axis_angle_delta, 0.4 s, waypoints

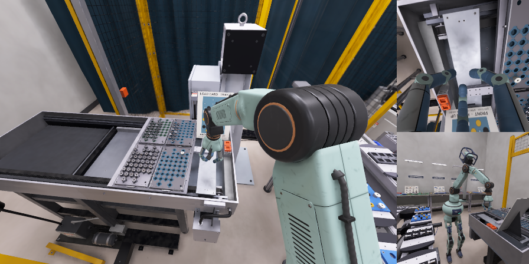R 503 157 57, 1 1 -100, 68 74 1, 30, tips 0 -23 146, 20 11 146, -20 11 146. Base. Camera 54 212 626, 75 1 -66, 2 -100 0

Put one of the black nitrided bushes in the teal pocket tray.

position: -5.0 -9.1 1.1; rotation: -0.10 0.08 -0.99 6.9; gripper: 3.0; thumb: 0.0 -0.1 0.0; index: 0.1 0.0 0.0; middle: -0.1 0.0 0.0
base: 0.0 0.0 0.0
